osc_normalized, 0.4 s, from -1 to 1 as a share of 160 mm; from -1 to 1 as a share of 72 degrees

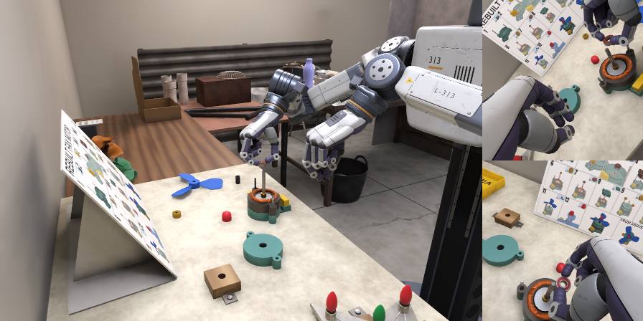R 589 -115 127, 2 35 -94, 100 0 2, 8, tips 18 30 107, 18 62 108, 7 44 64, -10 41 58, -22 41 52. L 528 46 162, 0 0 -100, -94 34 0, 3, tips 15 -38 124, 24 -55 125, 6 -55 125, -10 -40 66, -21 -40 59. Base. Camera 942 578 462, -36 -85 -38, -92 40 -2

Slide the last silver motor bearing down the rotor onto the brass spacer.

[0.002, 0.022, -0.012, 0.000, 0.000, 0.000, 1.00, 0.000, 0.000, 0.000, 0.000, 0.000, 0.000, 0.000, 0.000, 0.000, 0.000, 0.000, 0.000, 0.000, 0.000, 0.000, 0.000, 0.000, 0.000, 0.000, 0.000, 0.000, 0.92, 0.000, 0.000, 0.000, -0.003, -0.010, 0.003, 0.000, -0.010, 0.002, 0.000, 0.000, 0.000, 0.000, 0.000, 0.000, 0.000, 0.000, 0.000]
